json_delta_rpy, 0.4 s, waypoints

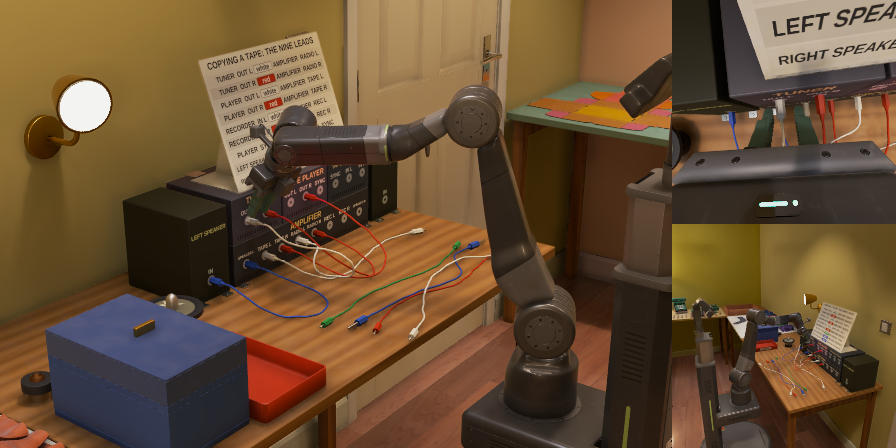R 657 166 973, 50 -2 -87, -3 -100 0, 26. Base. Camera -775 1728 1738, 58 -74 -35, -79 -62 -1

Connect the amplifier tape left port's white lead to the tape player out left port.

{"arm": {"position": {"x": -42.5, "y": -108.4, "z": 23.4}, "rotation": {"roll": 0.2, "pitch": 1.6, "yaw": -25.6}}, "base": {"forward": -0.1, "left": 0.0, "turn_left": 0.0}}
